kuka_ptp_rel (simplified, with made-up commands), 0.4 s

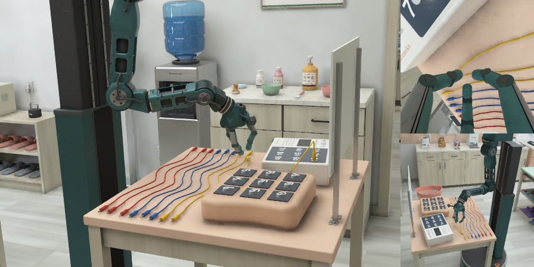R joints -21 -16 114 20 -45 168, 362 169 70, 14 28 -95, -85 -46 -26, 20, tips 0 -18 153, 16 9 153, -16 9 153. Torso joints 795. Base. Camera 912 -1449 552, -39 89 -24, 92 39 -4

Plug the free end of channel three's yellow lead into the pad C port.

PTP_REL {A1 0.68, A2 0.24, A3 -0.06, A4 2.25, A5 -0.70, A6 -2.69}
GRIP(21.0)
